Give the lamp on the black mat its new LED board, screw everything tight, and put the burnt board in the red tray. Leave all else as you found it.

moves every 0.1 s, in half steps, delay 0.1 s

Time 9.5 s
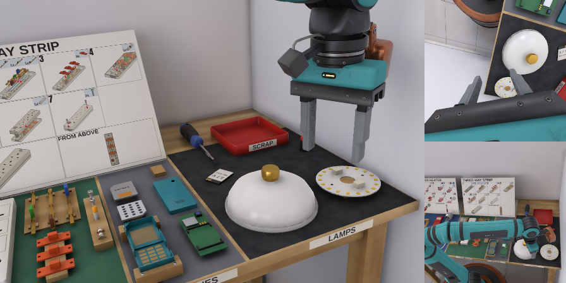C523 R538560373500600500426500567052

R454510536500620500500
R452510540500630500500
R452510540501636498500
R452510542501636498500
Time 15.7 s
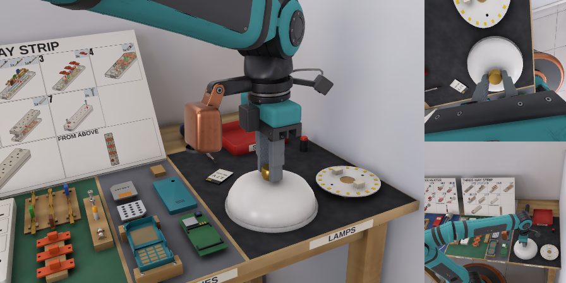C523 R519576389500600500545500411029

R502498499500474500500
hold
hold
hold
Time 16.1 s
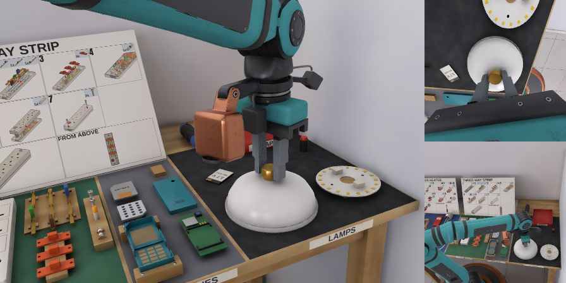C523 R519576389500600500568500426029

R500498500500502500510
R502498501500512500509
R500498500500552500500
R501498498500596500500
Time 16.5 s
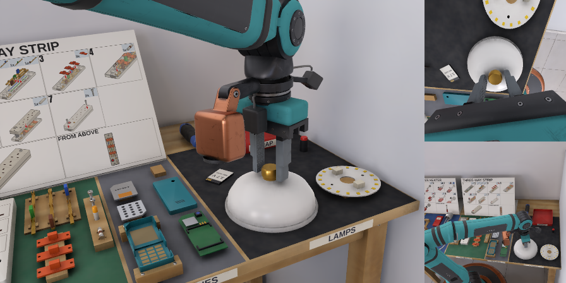C523 R519576389500600500567500426038

R499498498500630500500
R499498498500646500500
R499498498500652500500
R499498498500654500500
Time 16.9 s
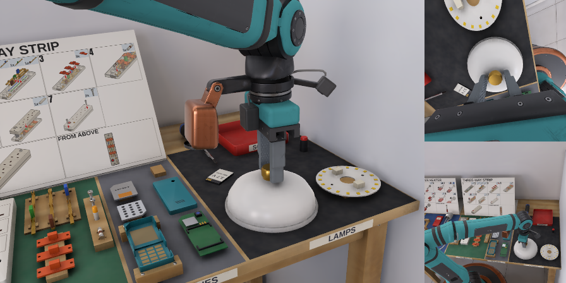C523 R519576389500600500505500400038

R499498498501654498500
R498498499501654498500
R498498499501654498500
R498498499502654501500
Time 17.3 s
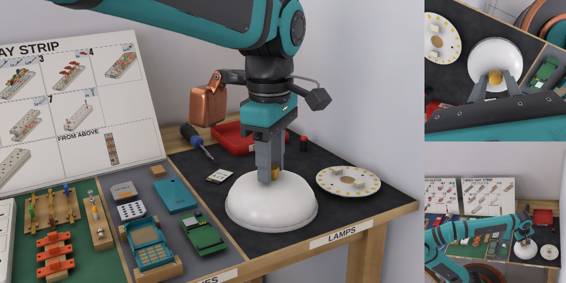C523 R519576389500600499438500422038

R501498498502654501500
R501498498502654501500
R499498498501654498500
R498498499501654498500
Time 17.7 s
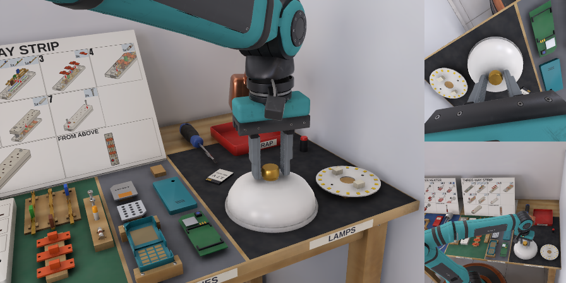C523 R519576389499600500400499494038

R498498499501654498500
R498498499500654500500
R499498498500654500500
R499498498500654500500
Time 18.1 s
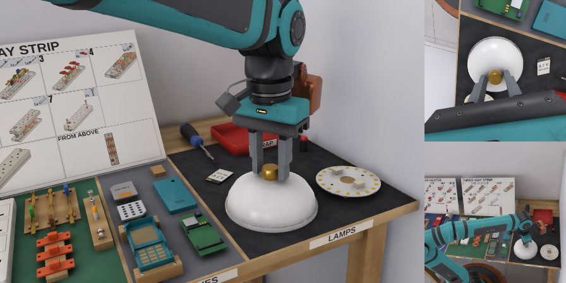C523 R519576389500600500436500577038

R499498498500654500500
R500498500500654500500
R500498500500654500500
R500498500498654499500
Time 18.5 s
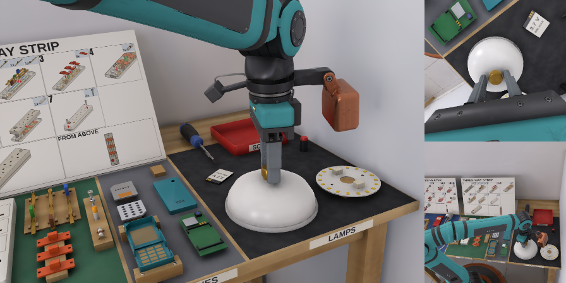C523 R519576389500600500503500600038

R498498499498654499500
R498498499500654500500
R498498499500654500500
R499498498500654500500
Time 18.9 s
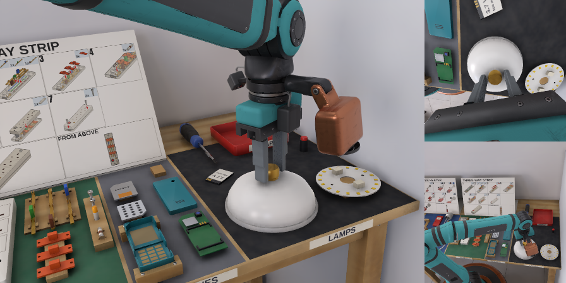C523 R519576389500600500582500557038

R499498498500654500500
R501498498500648500500
R500498500500608500500
R500498500499564502500
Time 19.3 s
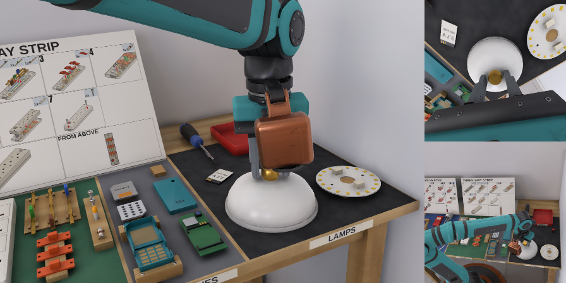C523 R519576389500600500599500488038

hold
R499498498500508500474
hold
hold
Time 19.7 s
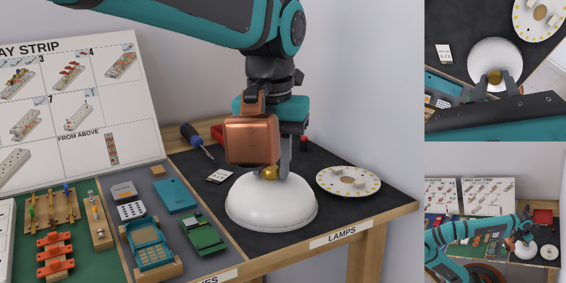C523 R519576389500600500592500461029

hold
R499498498500492500500
R499498498500454500500
R499498498500408500500
R499498498500372500500
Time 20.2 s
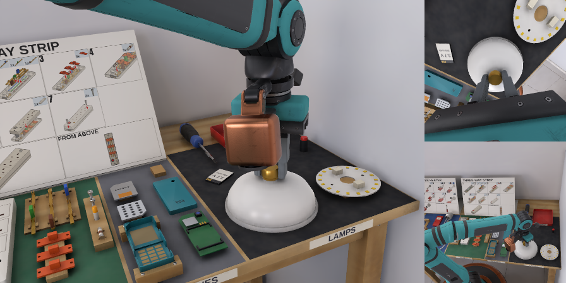C523 R519576389500600500594500466029

R499498498500354500500
R499498498500346500500
R501498498500344500500
R501498498500344500500
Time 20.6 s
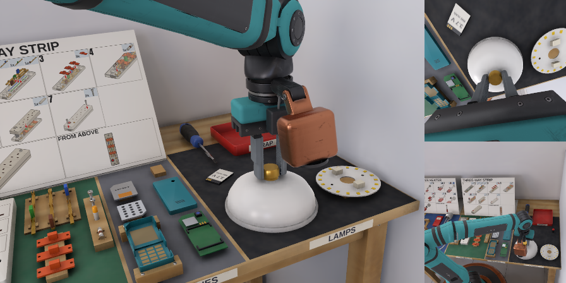C523 R519576389500600500588500547029

R501498498500346500500
R501498498500346500500
R501498498500346500500
R501498498500346500500
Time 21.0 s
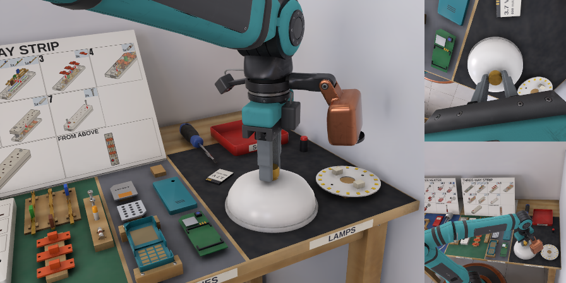C523 R519576389500600500534500594029

R501498498500346500500
R501498498500346500500
R501498498500346500500
R501498498500346500500
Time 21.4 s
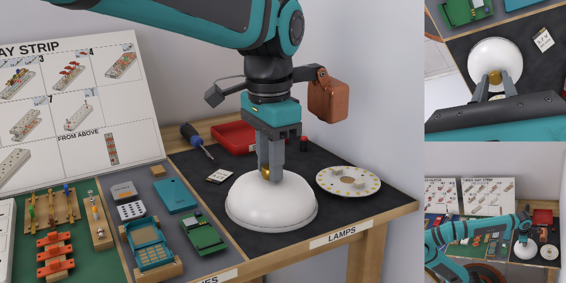C523 R519576389500600500445500583029

R501498498500346500500
R500498500500346500500
R500498500500346500500
R500498500500346500500
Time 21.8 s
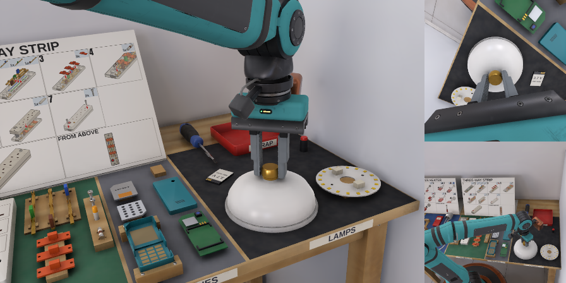C523 R519576389500600500403500525029

R500498500500346500500
R500498500500346500500
R500498500500346500500
R500498500500346500500
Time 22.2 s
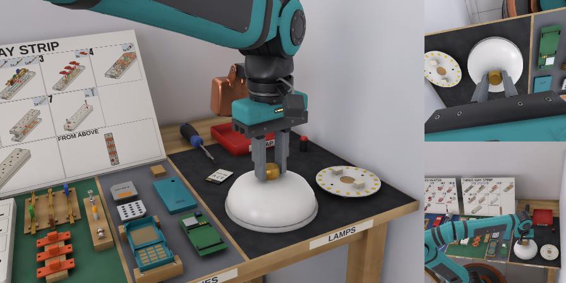C523 R519576389500600500417500445029

R498498499500346500500
R498498499500346500500
R498498499500346500500
R498498499500346500500
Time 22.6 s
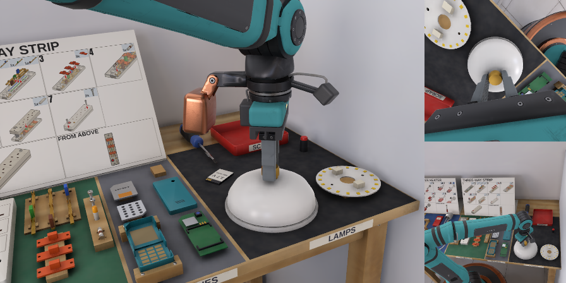C523 R519576389500600500495500400029

R499498498500354500500
R499498498500392500500
hold
R499498498500474500500
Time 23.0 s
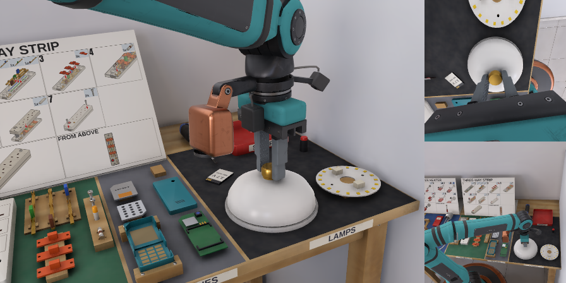C523 R519576389500600500559500419029

hold
hold
hold
R499498498500502500510
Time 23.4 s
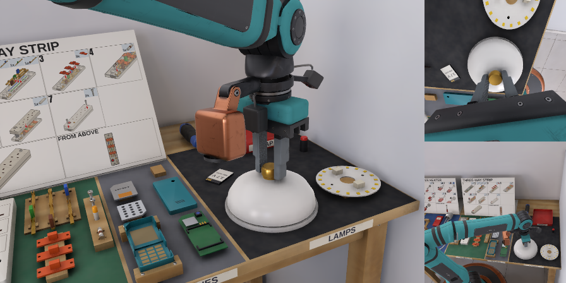C523 R519576389500600500568500426029

R499498498500512500509
R499498498500552500500
R500498500500594500500
R500498500500630500500
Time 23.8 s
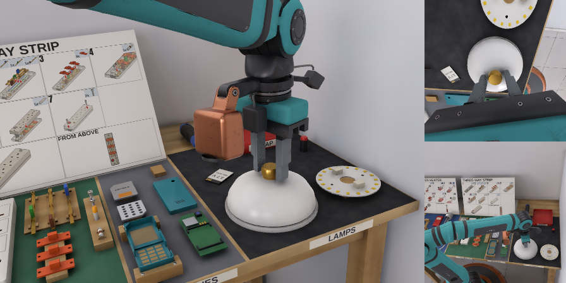C523 R519576389500600500563500422038

R500498500500646500500
R499498498500652500500
R499498498500654500500
R499498498501654498500
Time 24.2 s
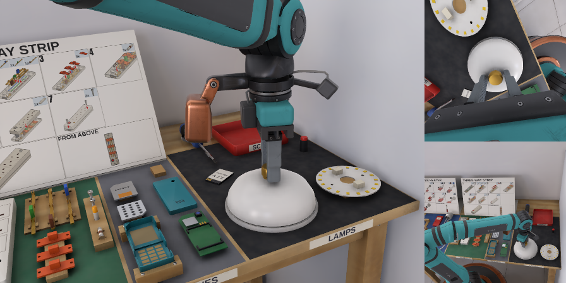C523 R519576389500600500495500400038

R499498498501654498500
R498498499501654498500
R498498499502654501500
R498498499502654501500
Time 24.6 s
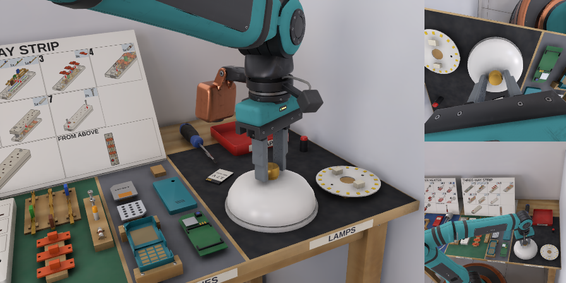C523 R519576389500600499423500436038

R499498498502654501500
R499498498500654500500
R499498498500654500500
R501498498501654498500
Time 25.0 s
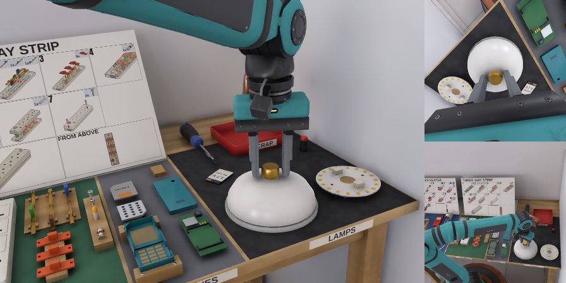C523 R519576389499600500401499514038

R500498500501654498500
R498498499498654499500
R498498499500654500500
R498498499500654500500
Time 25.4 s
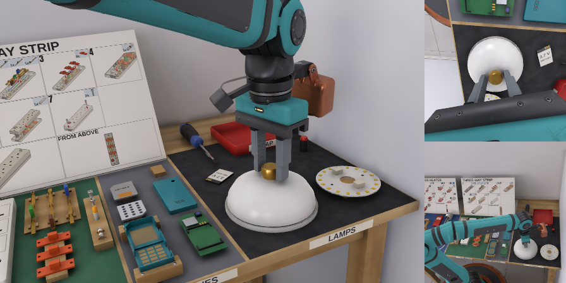C523 R519576389500600500444500583038

R499498498500654500500
R499498498500654500500
R501498498500654500500
R500498500498654499500
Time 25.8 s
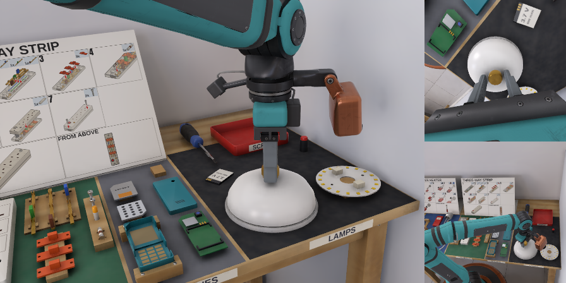C523 R519576389500600500523500597038

R500498500498654499500
R498498499500654500500
R498498499500654500500
R499498498500654500500
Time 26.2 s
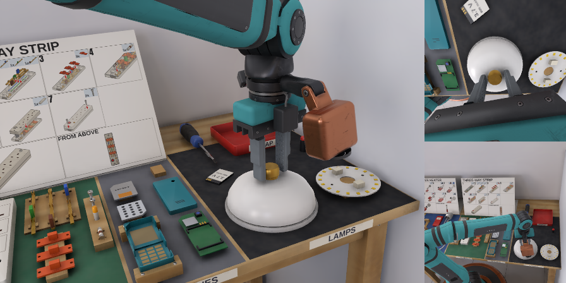C523 R519576389500600500588500548038

R498498499499648502500
R500498500499608502500
R498498499500564500500
hold
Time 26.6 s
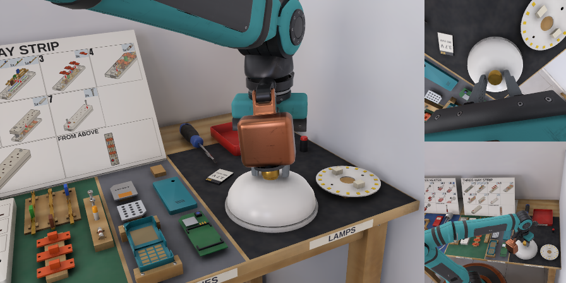C523 R519576389500600500596500472038

R499498498500508500474
hold
hold
hold
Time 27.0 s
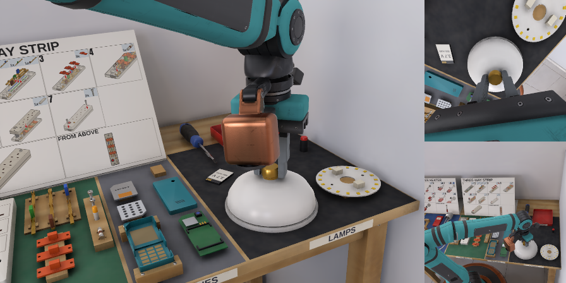C523 R519576389500600500592500461029

R501498498500492500500
R501498498500454500500
R501498498500408500500
R501498498500372500500
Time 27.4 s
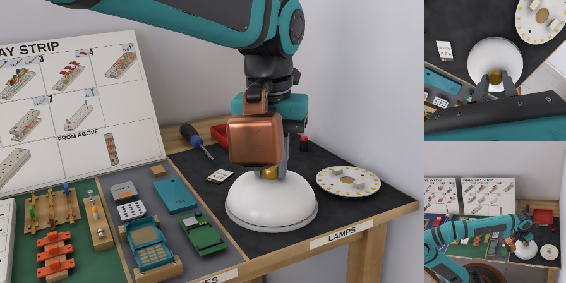C523 R519576389500600500596500472029

R501498498500354500500
R501498498500348500500
R501498498500346500500
R501498498500346500500
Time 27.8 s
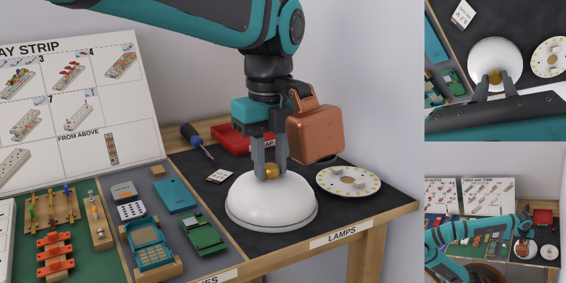C523 R519576389500600500583500555029

R501498498500344500500
R501498498500344500500
R501498498500344500500
R501498498500344500500
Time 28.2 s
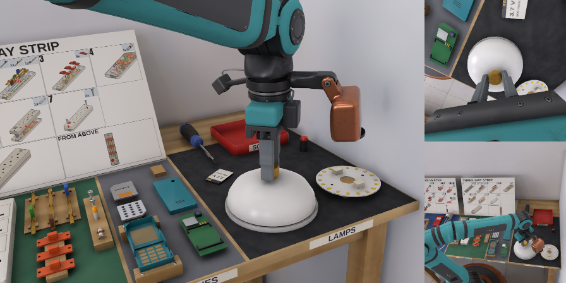C523 R519576389500600500525500597029

R501498498500344500500
R501498498500344500500
R501498498500346500500
R501498498500346500500
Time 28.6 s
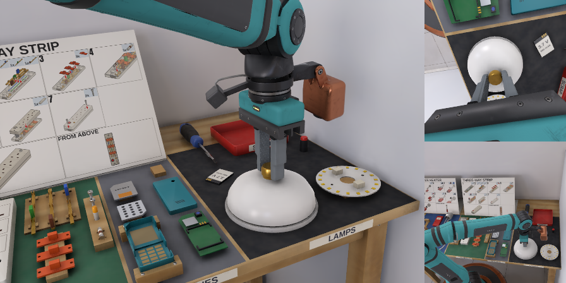C523 R519576389500600500445500583029

R501498498500346500500
R501498498500344500500
R501498498500344500500
R501498498500344500500
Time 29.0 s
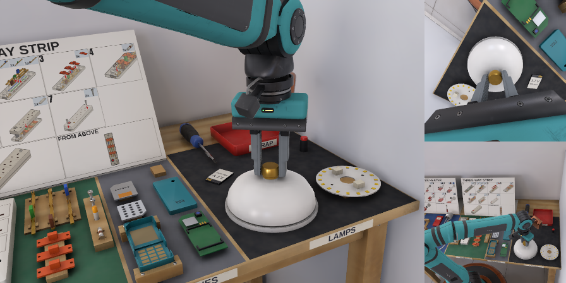C523 R519576389500600500400500505029

R501498498500344500500
R501498498500344500500
R501498498500344500500
R501498498500344500500
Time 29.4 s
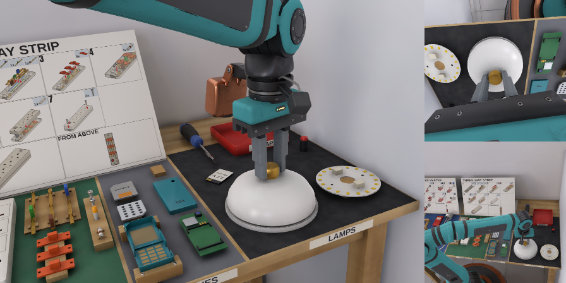C523 R519576389500600500422500437029

R501498498500346500500
R501498498500346500500
R501498498500346500500
R501498498500344500500
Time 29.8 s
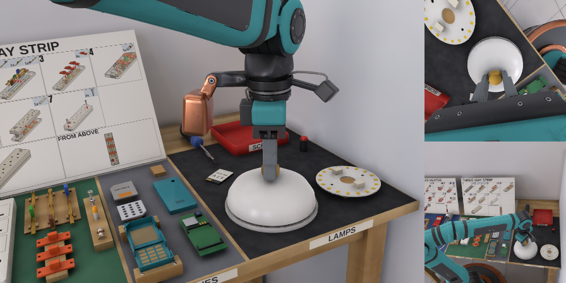C523 R519576389500600500494500400029

R501498498500352500500
R501498498500390500500
R501498498500436500500
hold
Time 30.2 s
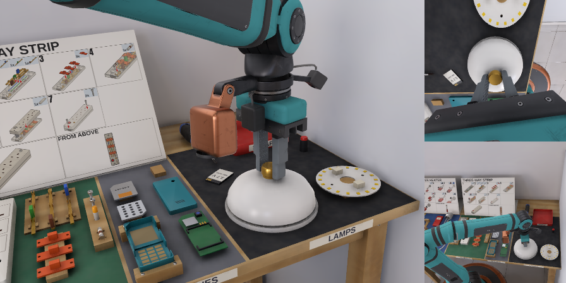C523 R519576389500600500562500422029

hold
hold
hold
R501498498500502500510
R501498498500510500509
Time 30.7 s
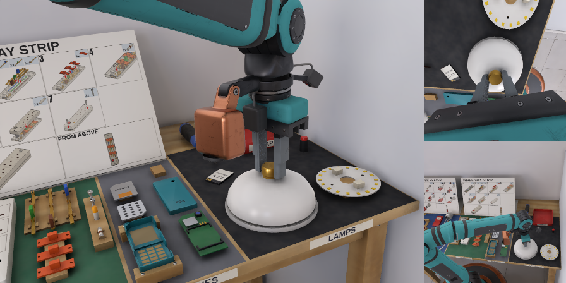C523 R519576389500600500567500426029

R501498498500548500500
R501498498500592500500
R501498498500628500500
R501498498500646500500
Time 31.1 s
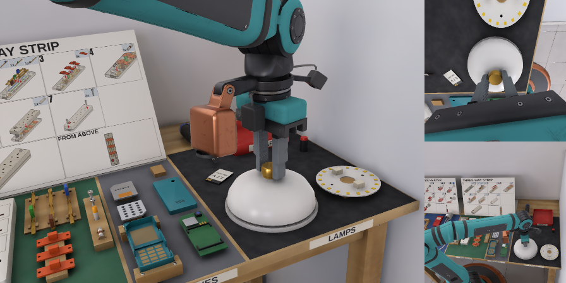C523 R519576389500600500552500415029

R499498498500652500500
R498498499500652500500
R498498499501652498500
R498498499502644499500
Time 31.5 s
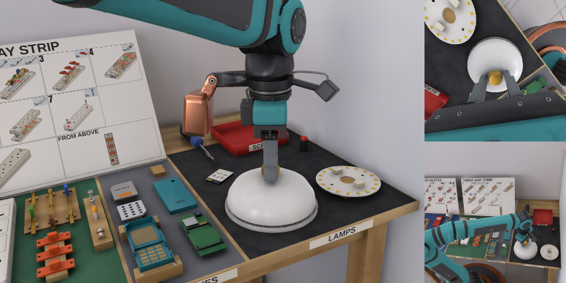C523 R519576389500600499475499403038

R499498498502608499500
R499498498
hold
R498498499500508500474
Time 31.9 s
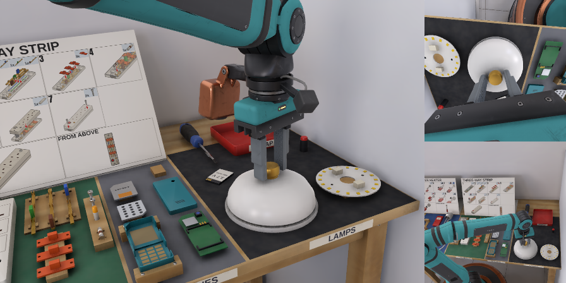C523 R519576389500600500421500438038

hold
hold
hold
R500498500500492500500
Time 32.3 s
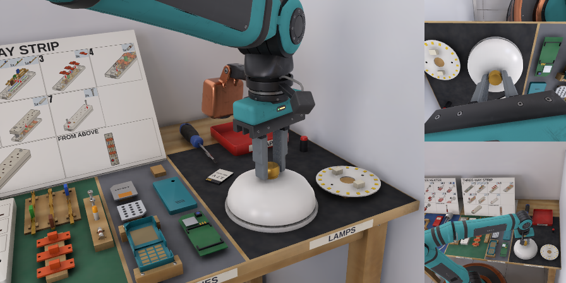C523 R519576389500600500420500440028

R500498500500454500500
R500496500500408500500
R500496500500372500500
R498494499500354500500
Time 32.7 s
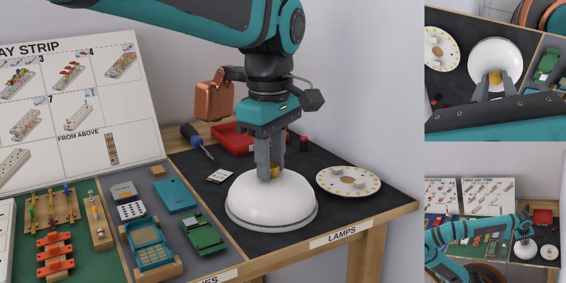C523 R519576389500600500439500421028

R498494499500348500500
R499494498500346500500
R499492498500346500500
R499492498500354500500
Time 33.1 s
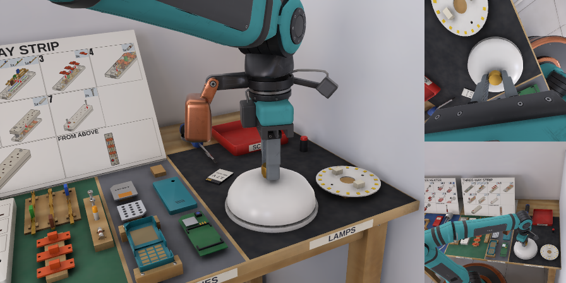C523 R519576389500600500516500401028

R499492498500392500500
hold
R499492498500474500500
hold
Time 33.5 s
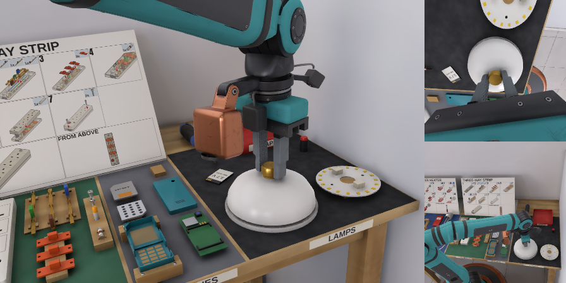C523 R519575389500600500566500425028

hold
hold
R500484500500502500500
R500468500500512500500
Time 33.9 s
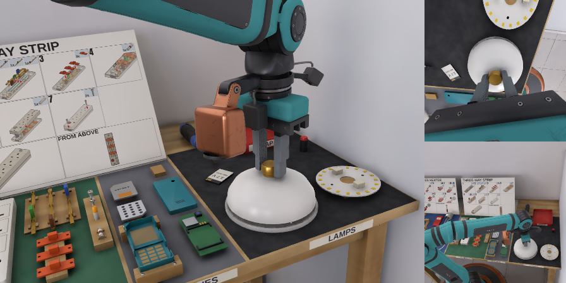C523 R519575389500600500568500426028

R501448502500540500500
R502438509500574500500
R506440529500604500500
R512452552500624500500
